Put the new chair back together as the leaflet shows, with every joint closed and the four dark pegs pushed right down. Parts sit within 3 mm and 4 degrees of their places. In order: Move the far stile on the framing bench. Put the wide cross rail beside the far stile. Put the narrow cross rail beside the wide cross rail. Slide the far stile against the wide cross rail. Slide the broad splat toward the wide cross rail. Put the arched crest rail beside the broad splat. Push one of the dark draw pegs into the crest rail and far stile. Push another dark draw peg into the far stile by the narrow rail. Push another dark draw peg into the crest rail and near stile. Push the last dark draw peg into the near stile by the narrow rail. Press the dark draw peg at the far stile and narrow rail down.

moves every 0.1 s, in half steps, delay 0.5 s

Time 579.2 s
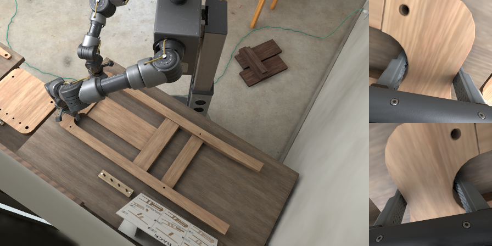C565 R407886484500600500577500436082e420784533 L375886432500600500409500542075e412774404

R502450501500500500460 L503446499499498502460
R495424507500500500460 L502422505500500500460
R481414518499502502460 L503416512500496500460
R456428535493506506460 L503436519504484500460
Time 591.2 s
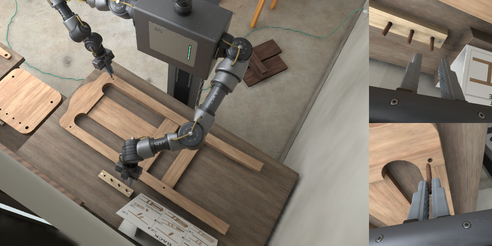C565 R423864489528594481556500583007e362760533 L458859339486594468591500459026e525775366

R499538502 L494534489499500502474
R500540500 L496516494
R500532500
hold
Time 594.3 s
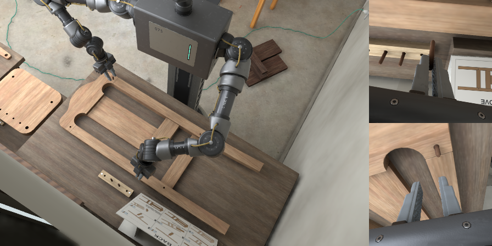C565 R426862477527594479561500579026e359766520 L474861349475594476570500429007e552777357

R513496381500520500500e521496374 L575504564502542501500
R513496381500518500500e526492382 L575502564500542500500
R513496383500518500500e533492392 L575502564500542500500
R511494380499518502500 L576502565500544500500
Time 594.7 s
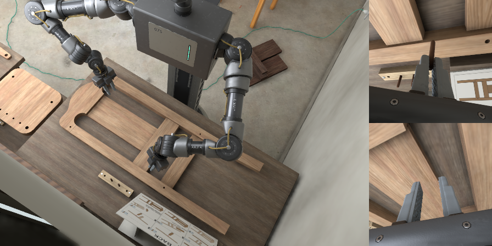C565 R428862454525594476570500571026e359771494 L489862361470594483547500412007e568777356

R513494381499518502500 L576502565500542500500
R513496383500518500500 L575502564500542500500
R513496383500520500500 L575502564503542499500e566494518
R511496382500520500500 L575504564503542499500e565494520
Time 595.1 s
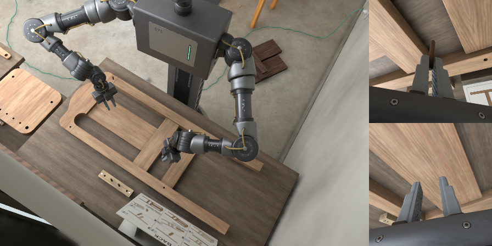C565 R431861431522594474579499561026e363770470 L503862373466594493520500402007e584777357

R511494380499518502500 L575502564500542500500e564494524
R513494383500518500500 L575502562500542500500
R513494381498518499500e560492428 L577502563500542500500
R512496385497518501500 L577502563500542500500
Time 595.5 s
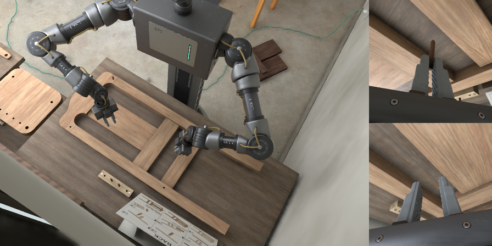C565 R433860407518594471586499551026e371769453 L518862385465594502492499400007e598777361

R513496383499518502500 L572502560500540500500
R512496385500518500500 L559500550501532498500
R511496391500518500500 L539500535501522498500
R507496416499514502500 L521500518500512500500
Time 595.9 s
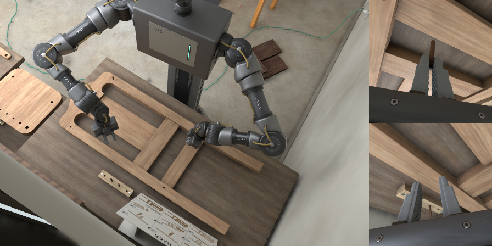C565 R435859384514594470592499540026e382768438 L533863397468594512464500407007e611777366

R504498441497510501500
R502498470
R500500491
hold
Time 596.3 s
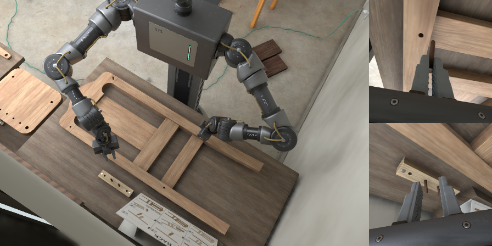C565 R437859361510594468596499528026e396768426 L546863408472594519443500418007e619776371

R499500502500500500500
hold
R500514496 L497506503
R497538488e521518492 L489516510
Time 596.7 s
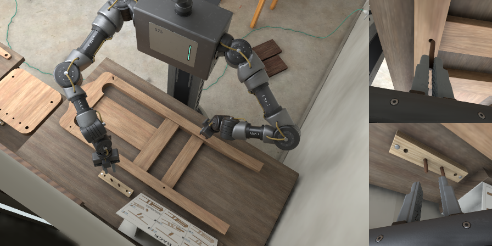C565 R438858351508594467597500523026e402769422 L548863410472594520440500420007e620776371

R495560482 L485522515503498499500
R495566476499500502500 L489522510
R498564479 L497522503
R502554481 L502522501
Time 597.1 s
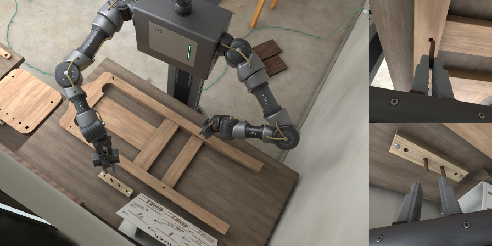C565 R438858351508594467597500523026e402769422 L548863410472594520440499420007e620777371

R503538488500500500474 L502530501
R503520493 L502542501498500499500
R500506496 L503548499
L498544499
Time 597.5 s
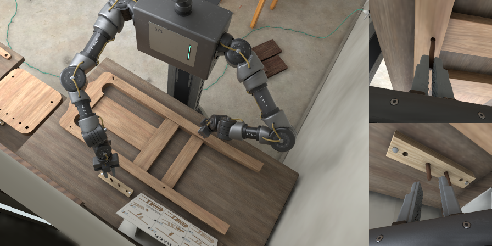C565 R437869347508594467597500523026e410776420 L545867412473594521440501420007e617780371

L500526500
L500518500
hold
hold
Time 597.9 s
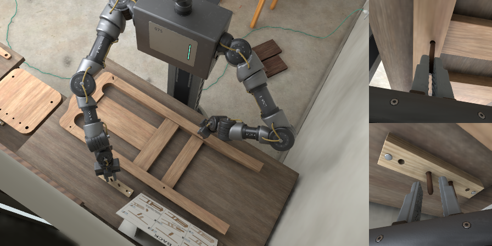C565 R438876345508594467597500523014e415780419 L546872412473594521440501420007e617784372

hold
L500500500
hold
hold
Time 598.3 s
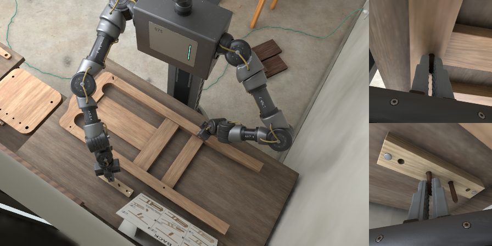C565 R437876345508594467597500523007e414780419 L546876412472594521440500420007e618785374

hold
R500474500 L500498500500500500519
R499448502
R491428509
R478432525 L500494500
R454452550 L500474500
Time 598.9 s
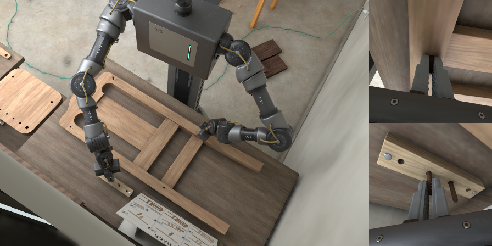C565 R437876345508594467597500523007e414780419 L546877412472594521440500420007e618786374

R433478573e404476554 L495448498
R419496589e400486567 L478432486501492498500
R417500592e402486577 L454432471501484498500
R417502592 L428454451501474498500
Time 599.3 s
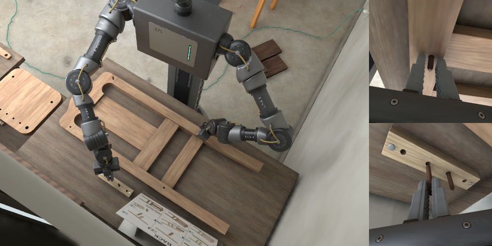C565 R437866346507594467597500523007e407773420 L546876412472594521440500420026e618785374

R418504591 L410478436500466500500
R419504589 L403494428500462500500
R419502589e432488590 L401498428500460500500
R420500591e436484594 L399496427498460499500
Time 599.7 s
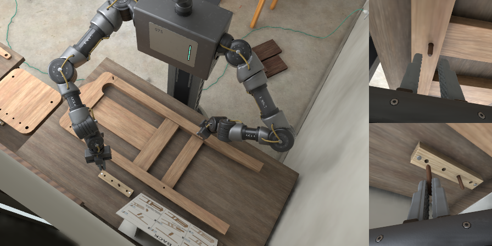C565 R424862360507594467597500522007e388769433 L543866410472594520443500418026e615779369

R418500591e445488594 L401496428498460499500
R418502591e450488598 L402496426498460499500
R420504591e457486597 L403496428500462500500
R420502591 L403496427500462500500
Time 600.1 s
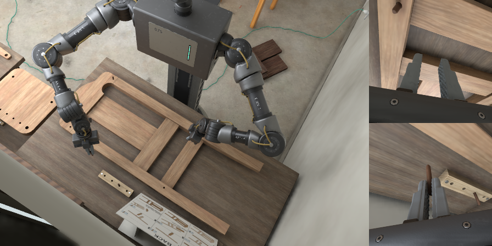C565 R408862378508594467597500523007e373768450 L526862398468594514463501407026e599779362

R422500586 L403496427499460502500e413492490
R438500571 L403498428497460501500
R456500550 L401496428497460501500
R475502526 L403496427500460500500
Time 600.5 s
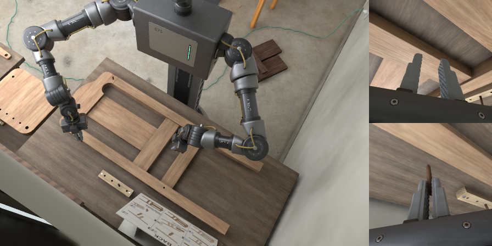C565 R393862396507594467597500523007e363765469 L507862384467594504489501401026e582778357

L406496426500460500500
R500500500 L406496426500462500500
L405496427498462499500e394492521
L406496430498462499500e394490527
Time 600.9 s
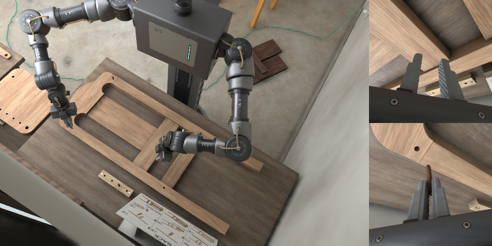C565 R379862411508594467597500523007e358763485 L487861370466594495515500401026e565777356

L413496435497464501500e396492533
L431498449497472501500
L454498464497480501500
L479500482
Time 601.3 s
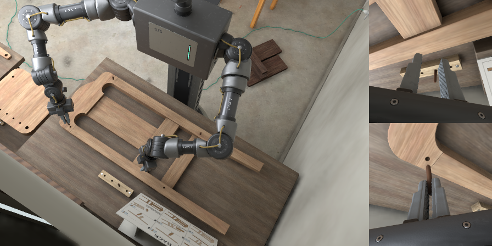C565 R377863414508594467597500523007e358763487 L468860355469594487541501409026e546777359

L495500491
hold
hold
hold
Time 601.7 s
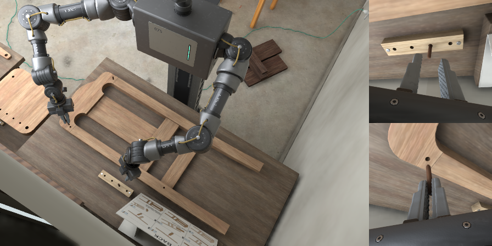C565 R377863414508594467597500523007e358763487 L452860344473594480560501420026e529775365

R498514499 L493524497
R498526499 L486546492
R500532500 L483562490
R500526500 L482560487
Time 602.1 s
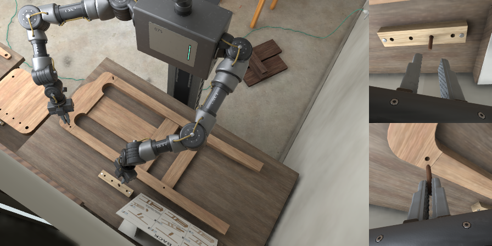C565 R377862414508594467597500523007e358763487 L451860342473594479562500421026e527775365

R500522500 L483554488
R500522500 L487544490498500499474
R499526502499502502500 L493524495
R499532502 L496510498
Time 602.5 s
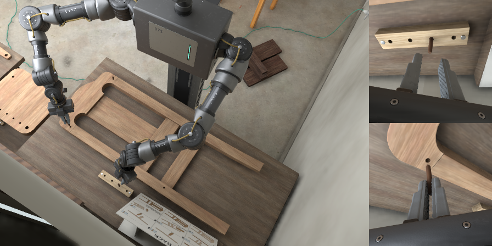C565 R377866414508594467597500523007e359765486 L449865341473594479562500421026e523779369

R499534502 L500502500500500500500
R500532500
R500522500
L500500500
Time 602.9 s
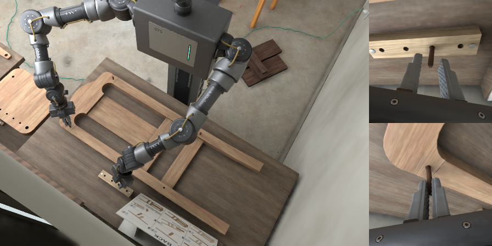C565 R377870413508594467597500523007e359768484 L446875339473594479562500421026e516784376

hold
hold
R500500500
hold
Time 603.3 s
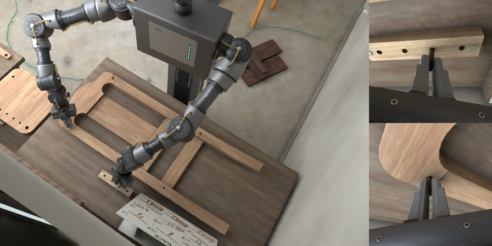C565 R377877413507594467598500522007e360771483 L446876339473594479562500421007e516784376

hold
hold
R500500500500500500519 L500476500
L502450501
L512430499
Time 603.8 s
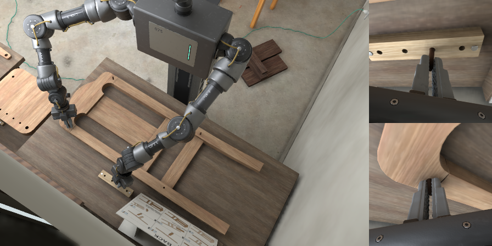C565 R377877413507594466598501522007e360771483 L446876339474594479562500421007e516784376

R500496500 L529430500502502501500
R500480500 L564452498502506501500
R502460501500500500540 L597476497500510500500e614486441
R505434504500500500540 L619496498500512500500
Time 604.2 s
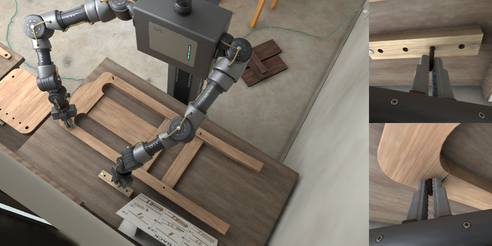C565 R377877413507594466598500522024e360771483 L446872339474594479562499421007e518782374

R510416511500500500530 L622502497502512501500
R517414530 L621504499503510499500
R528420545 L621504499501510498500
R533428554 L618504500500512500500e620492485
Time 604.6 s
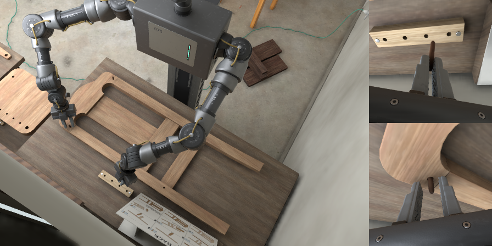C565 R377874414507594466598500522040e360769485 L457862339473594479559499419007e533777363

R534436557 L615504498500512500500
R530448546e496468540 L597502499
R522462534e499478528 L572502501503506499500
R512480518 L538502499
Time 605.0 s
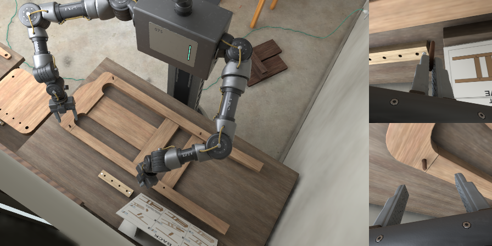C565 R380857418507594466598501522070e357761493 L480862338471594482553500415007e558777357

L512502499500502500500
hold
hold
hold
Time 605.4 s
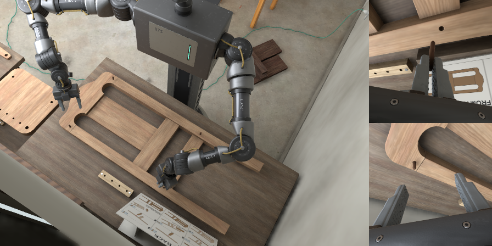C565 R386847427507594466598501522070e356756501 L499862338470594484548500412007e577775356

L501514498
L501528498
L498534499
L499530497
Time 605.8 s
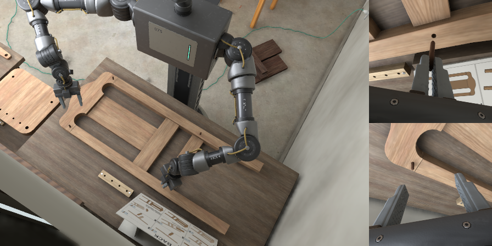C565 R386846428507594466598500522070e356756502 L500863338470594484547500412007e579775356

L500532500
L502536501
L502540501
L500538500
